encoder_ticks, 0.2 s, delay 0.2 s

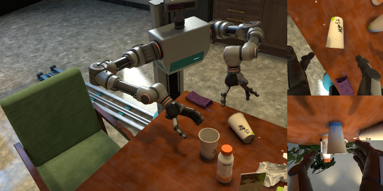R joints 121 70 -121 102 -95 29 107, 666 -347 130, 79 30 -53, -35 94 0, 101, tips 0 -60 145, 23 58 146, 0 58 146, -23 58 146. L joints 109 0 -95 54 -82 84 -48, 650 -75 154, 28 -7 -96, -21 -98 1, 112, tips 0 66 145, 23 -103 129, 0 -64 147, -23 -103 129. Torso joints 454. Base. Camera 1441 -892 1050, -74 31 -60, 46 88 -11
3426,2847,669,3210,967,2383,3265,101,0,-60,145,23,58,146,0,58,146,-23,58,146,3288,2044,965,2663,1111,3008,1507,112,0,66,145,23,-103,129,0,-64,147,-23,-103,129,454,0,0,2048

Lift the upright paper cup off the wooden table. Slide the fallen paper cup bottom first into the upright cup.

3386,2800,670,3174,942,2347,3300,97,0,-58,145,23,56,146,0,56,146,-23,56,146,3259,2046,951,2672,1094,2979,1513,105,0,62,145,23,-101,130,0,-58,148,-23,-99,132,454,0,0,2048
